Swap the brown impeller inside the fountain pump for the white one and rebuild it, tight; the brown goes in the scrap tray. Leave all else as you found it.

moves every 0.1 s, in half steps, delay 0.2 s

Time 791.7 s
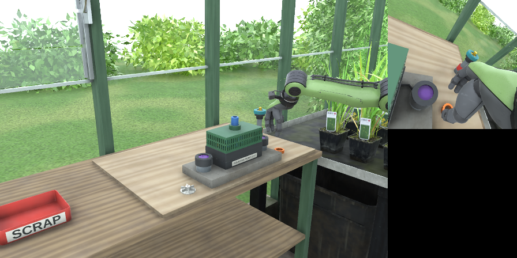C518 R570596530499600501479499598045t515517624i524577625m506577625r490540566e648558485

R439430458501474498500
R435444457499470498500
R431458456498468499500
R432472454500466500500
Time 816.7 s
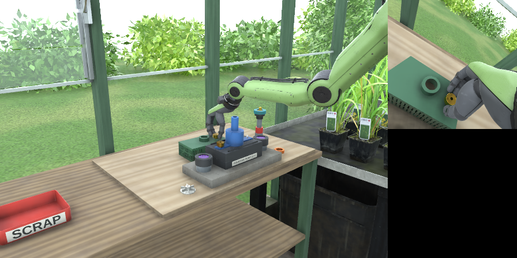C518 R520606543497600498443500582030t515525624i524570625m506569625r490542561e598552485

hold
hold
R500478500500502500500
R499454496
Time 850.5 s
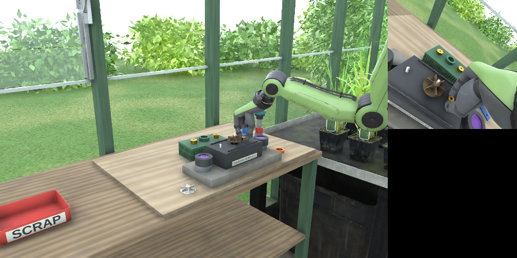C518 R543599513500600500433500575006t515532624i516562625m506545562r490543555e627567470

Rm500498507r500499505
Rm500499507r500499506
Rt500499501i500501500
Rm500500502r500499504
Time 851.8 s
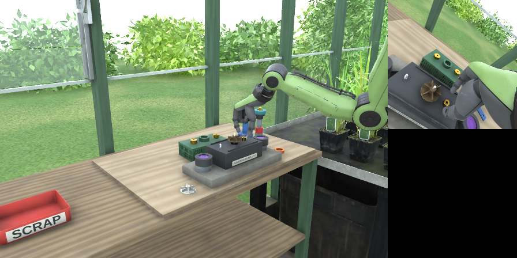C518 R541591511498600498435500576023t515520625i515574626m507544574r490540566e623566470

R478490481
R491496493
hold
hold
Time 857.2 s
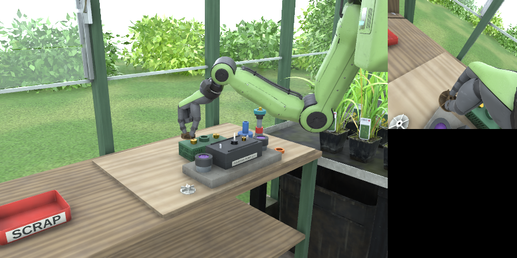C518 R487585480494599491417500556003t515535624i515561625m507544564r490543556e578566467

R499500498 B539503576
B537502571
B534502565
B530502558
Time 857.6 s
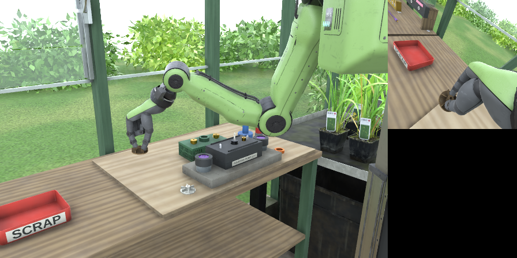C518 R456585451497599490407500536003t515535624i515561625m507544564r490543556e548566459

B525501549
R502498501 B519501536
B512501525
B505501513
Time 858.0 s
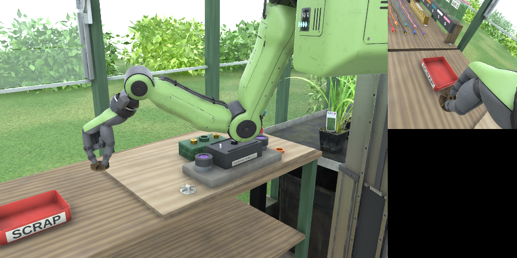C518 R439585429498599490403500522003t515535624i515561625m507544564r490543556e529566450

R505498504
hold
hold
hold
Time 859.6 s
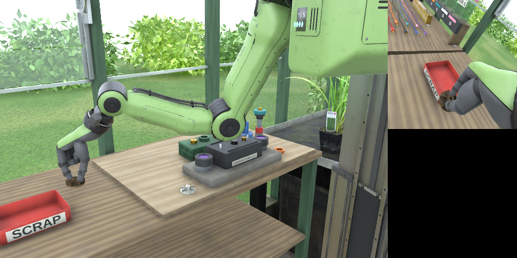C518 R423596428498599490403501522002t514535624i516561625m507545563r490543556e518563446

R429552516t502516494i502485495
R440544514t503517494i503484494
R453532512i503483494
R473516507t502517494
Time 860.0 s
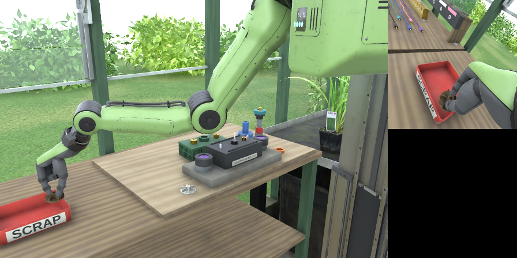C518 R408607431498599490403501523002t515536624i516560625m507545563r490543556e506556443

hold
R501500502t502515495i502486495
Rt501509497i501491497
R501500502500500500500t501508498i501492498
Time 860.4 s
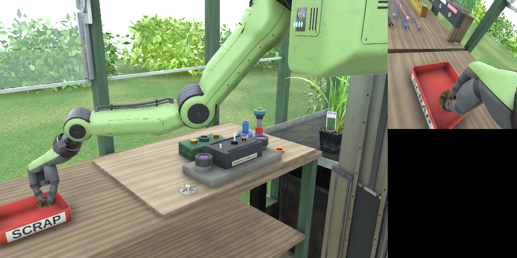C518 R404610431498599490403500524002t515536624i516560625m507545563r490543556e502553442

R500500500r500500501
R500510500m500500501
R501528498499500498500
R501540498
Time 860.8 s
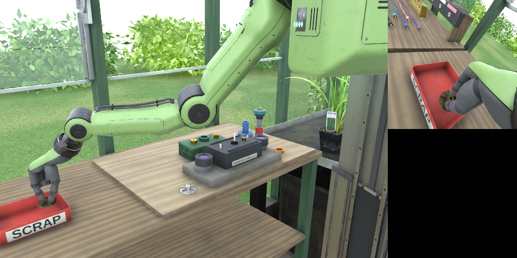C518 R405610432498599490403500524003t515535624i515561626m507545563r490543556e502553442

R501542498
R500536500
R500528500500500500500
R500518500
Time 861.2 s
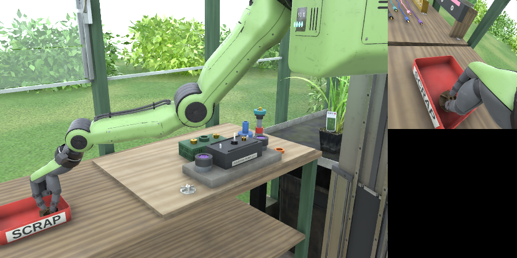C518 R405619431499599489403502523003t515535625i515561626m507545563r490543556e500552441

R500508500500500500500
hold
hold
hold
hold
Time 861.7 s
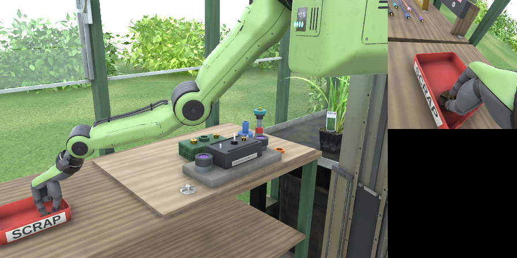C518 R405621431499599489403502523003t515535625i515561626m507545563r490543556e499551440

R499502502
hold
Rt502509497i501491497
Rt502511496i502489496
Rt502513496i502487496
Rt501507498i501493498m500500499
Rt500502500i500498500m500500499
Rt500499500i500501500m500500501
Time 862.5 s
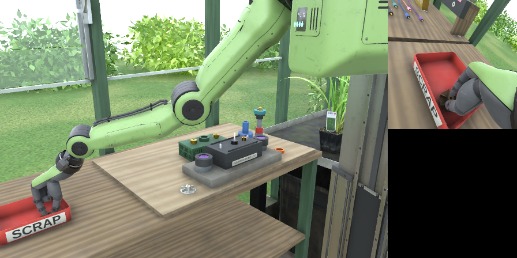C518 R405621431499599489403502523003t515535624i515561626m507545563r490543556e499551440

Rt500498500i500502500m500500501
Rt500497500i500503500
Rt500495500i499504500
Rt500487500i499511500m500500502r500498504
Rt500488499i499512499m500497505r500497506
Rt500493500i500510499m499499504r500498507
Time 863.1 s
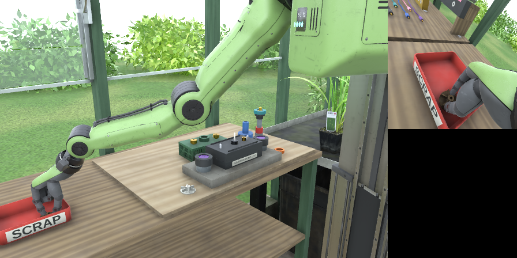C518 R405621431499599489403502523013t515528624i515567626m507545564r490543558e499551440

Rt500499500m499500506r500499505
Ri500498500m499500506r500500503
Ri500495501m500500505r500500502
hold
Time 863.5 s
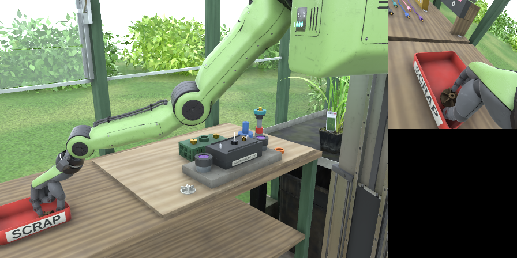C518 R405621432499599489403502523023t515522624i515576625m506544572r490540565e499551440

hold
hold
R500480500
R504460499t500496500i500503499
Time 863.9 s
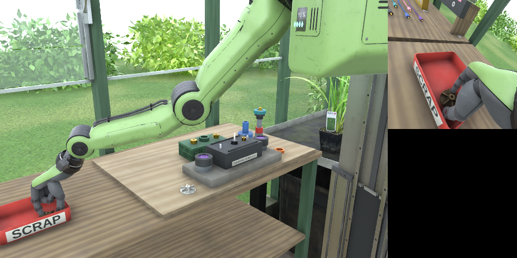C518 R405621431499599489403502523021t515522624i515572626m506544574r490540566e499551440

R521452493504496499500
R543460487507490498500t500497500i500503500
R564470480511480499500
R580478474513474499500
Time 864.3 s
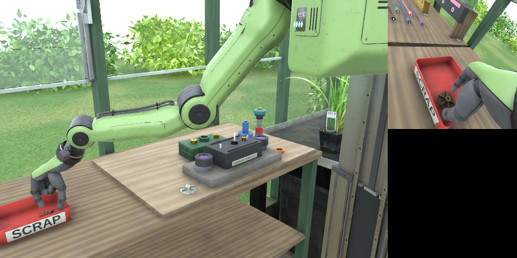C518 R409613430500600492402501520026t515518624i515575625m506544574r490540566e505556443

R585480472515470498500
R585480472515470498500
R580484473515468500500
R576488473514468502500
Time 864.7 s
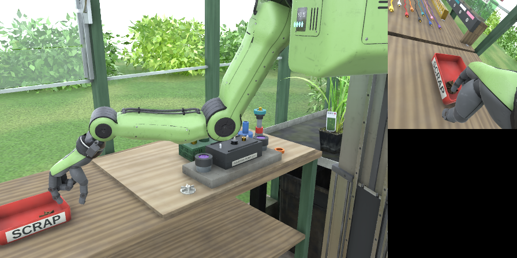C518 R426608426501600502400501500026t515518624i515575625m506544574r490540566e521564444

R573490475512468501500
R571490476512470501500
R569494478512470503500
R567496477513468504500
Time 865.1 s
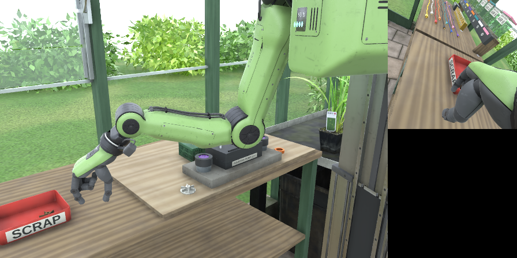C518 R442606422498599512403500477026t515518624i515575625m506544574r490540566e535569444

R564498478512470503500
R557498481511474505500
R537500487505484504500
R514500496502494501500
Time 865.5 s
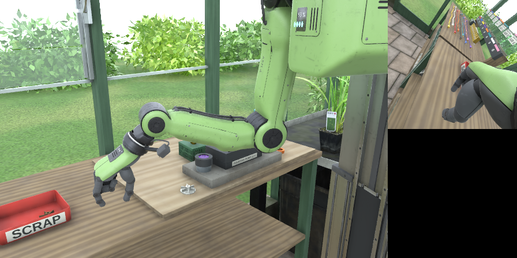C518 R455605418490598519410500457026t515518624i515575625m506544574r490540566e549571442

hold
hold
hold
hold
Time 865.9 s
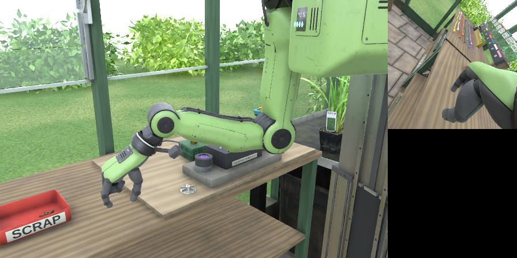C518 R456605418490597520411500454026t515518624i515575625m506544574r490540566e550571442

hold
R501500498
hold
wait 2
B498500496
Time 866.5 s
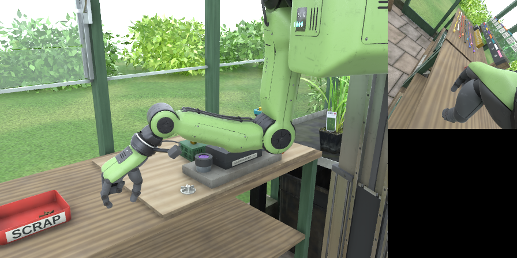C518 R457605417490597520411500454026t515518624i515575625m506544574r490540566e550571441

B492500484
B484500467
R505498504 B477501451
B472502439
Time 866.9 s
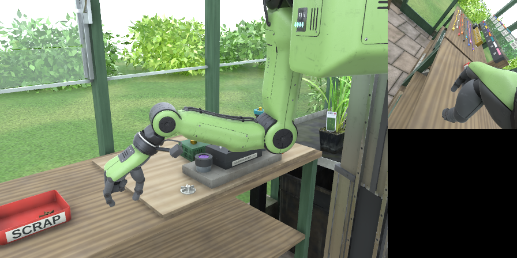C518 R460605423491597520409500458026t515518624i515575625m506544574r490540566e555571444

R503498503 B469502433
B468502434
B470502438
B474501445
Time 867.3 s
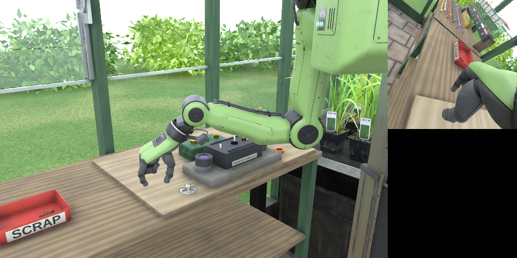C518 R480605449495597522403500477026t515518624i515575625m506544574r490540566e576571450

B480501459
R498500499 B488500475
R496502499
R494502498
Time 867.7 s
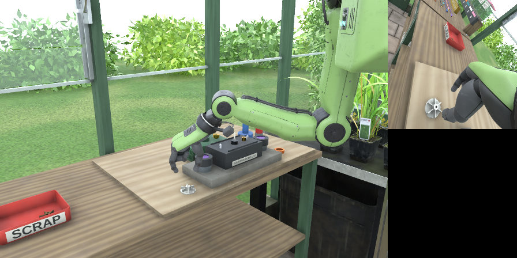C518 R496604463497597522401500489026t515518624i515575625m506544574r490540566e592571452

hold
hold
hold
hold
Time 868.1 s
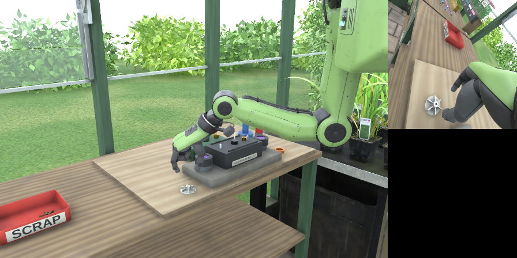C518 R495605463498597522401500489026t515518624i515575625m506544574r490540566e591571452

hold
hold
R501512498
R503522497500498500500
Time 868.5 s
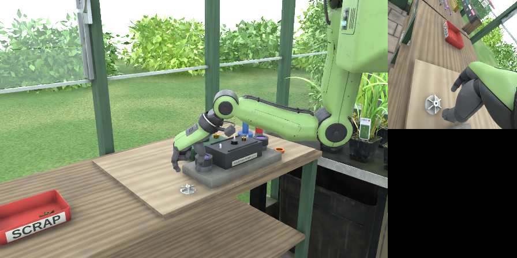C518 R495605463498597522401500489026t515518624i515575625m506544574r490540566e591571452

R503530497
R501528498
R498518499
hold
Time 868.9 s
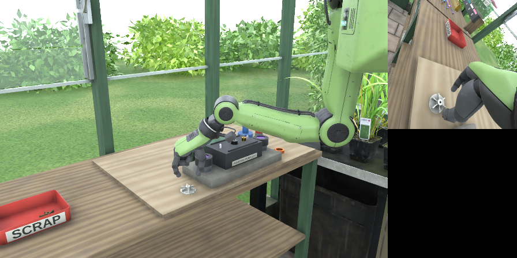C518 R496610462498597522401500488026t515518624i515575625m506544574r490540566e592571451

hold
hold
R500516500
R500532500
R500536500
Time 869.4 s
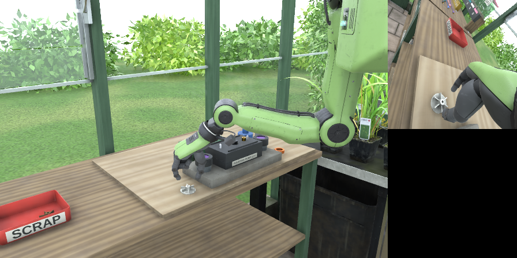C518 R495611462497597522401500488026t515518624i515575625m506544574r490540566e593571451

R500530500t500505500i500496500
R500522500t500506500i500495500
R500512500i500495500
R500504500t500504500i500495500
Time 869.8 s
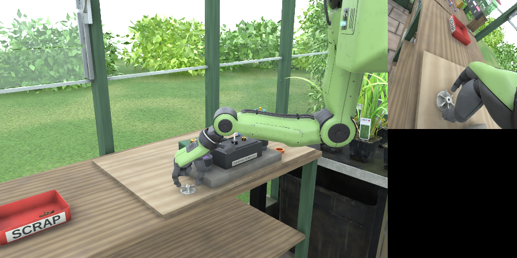C518 R495618463497598522401500488023t515521624i515573625m506544574r490540566e593571451

Rt500504500i500495500
Rt500504500i500495500
Rt500504500i500494500
Rt500504500i500494500
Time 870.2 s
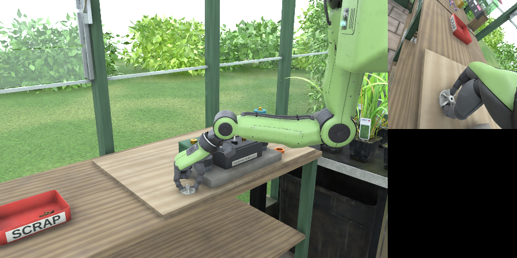C518 R495619463497598522401500488014t515526624i515567626m506544574r490540566e593571451

Rt500504500i500494500
Rt500504500i501494500
Rt500505500i501493500
Rt500505500i500499500
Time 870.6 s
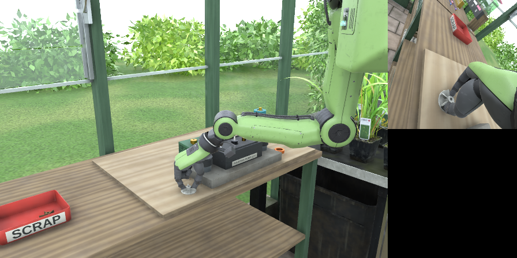C518 R495619463497598522401500488007t515530625i515561626m506544574r490540566e593571451

Rt501504499i501494498
Rt501510497i502487496m500500498r500500498
Rt502516494i503481493m500500497r500500497
Rt502518494i503481493m500500497r500500497
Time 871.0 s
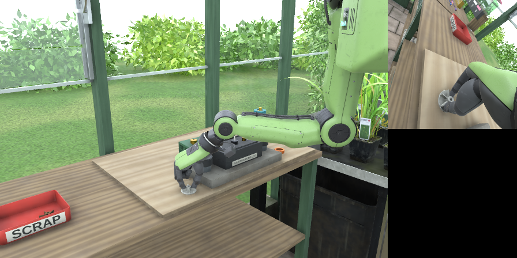C518 R495619463497598522401500488005t515531625i516559626m506544574r490540566e593571451

Rt502519494i503481493m500500497r500500497
R500496500m500500497r500500497
R500478500m500500497r500500497
R497456503
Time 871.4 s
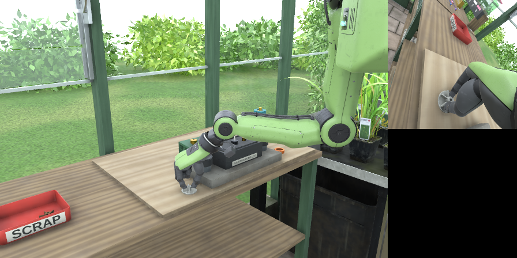C518 R495619463497598522401500488003t515532624i516557626m506544570r490540562e593571451

R486438513500504500500m500500497r500501497
R475428522500508500500
R466422534500512500500
R460418541500514500500m500500497r500501498
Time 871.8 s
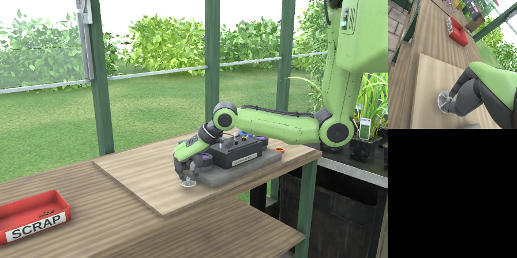C518 R494609464497597522400500490003t515532625i516557626m506544567r490541558e589571454

R457416544500516500500
R459420543501516498500
R465430536500514500500
R474448526500510500500
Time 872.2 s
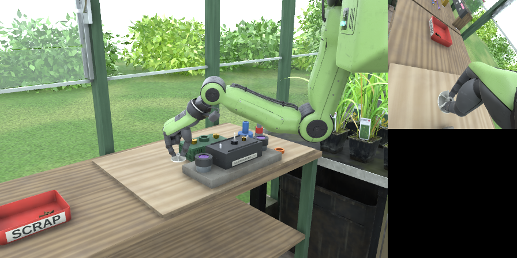C518 R485592473500597522400500501003t515532624i516557626m506544564r490542556e576568461

R486472515500506500500
hold
hold
hold
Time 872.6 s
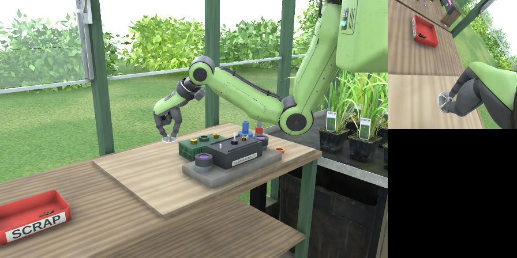C518 R480583477502598522400500507003t515532624i516557626m506544564r490542556e570566464

R500500500 B498500496
B490500483
B480501465
R508496502 B470501447
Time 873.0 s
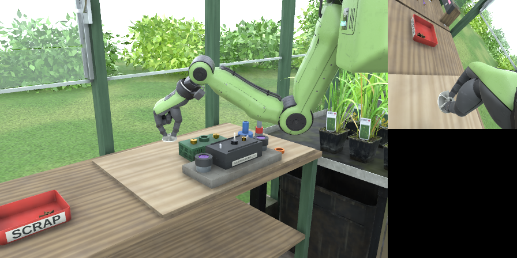C518 R482583479502597522400500509003t515532624i516557626m506544564r490542556e572566464

B464502436
R508496500 B462503432
B464503434
B469502445
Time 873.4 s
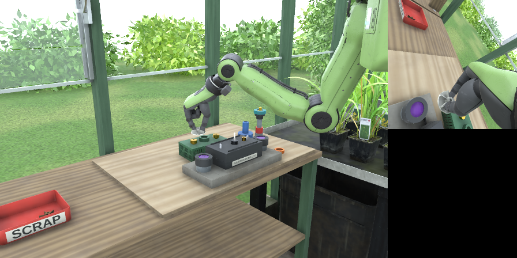C518 R512583496506597522403500525003t515532624i516557626m506544564r490542556e597566467

B478501461
R494502498 B488501479
hold
hold
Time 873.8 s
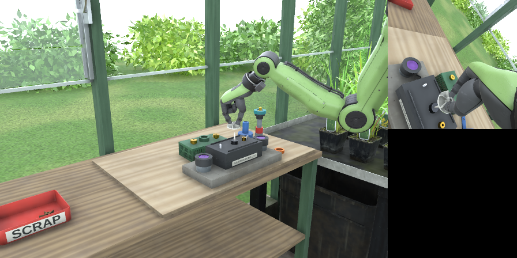C518 R535582505508597521407499537003t514532624i516557626m506544563r490542556e615566466

hold
R500498500
hold
hold
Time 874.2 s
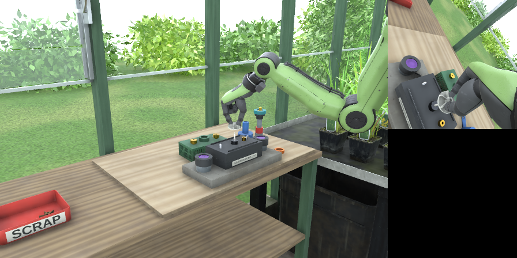C518 R533583505508597521407500537003t514532624i516557626m506544564r490542556e614566466

hold
R498502501500502500500
R499510504493510502500
R502518507491516504500
